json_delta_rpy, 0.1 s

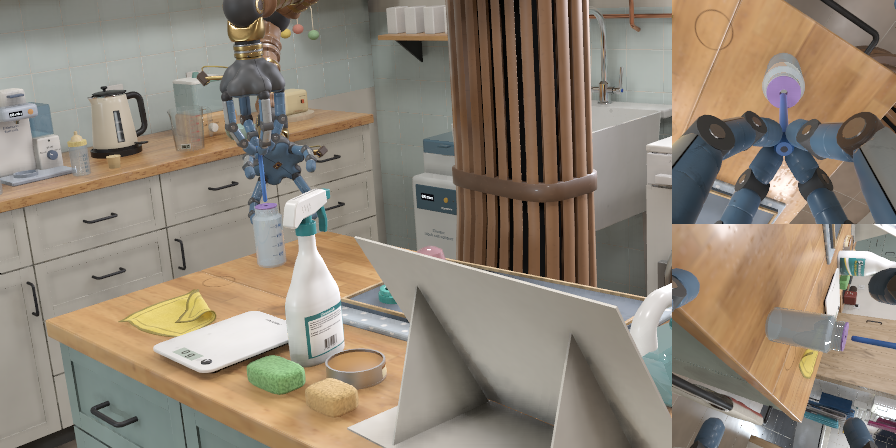R 478 -149 108, 41 81 -42, 77 -5 64, 169, tips 0 -95 179, 95 0 179, 0 94 179, -95 0 179. L 599 -6 256, 0 0 -100, -12 -99 0, 11, tips 0 16 179, 16 0 179, 0 -15 179, -15 0 179. Camera 1559 1820 632, -51 -82 -26, -83 54 -9

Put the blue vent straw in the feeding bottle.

{"left": {"position": {"x": -0.5, "y": -0.2, "z": -2.5}, "grip": 0.00}}
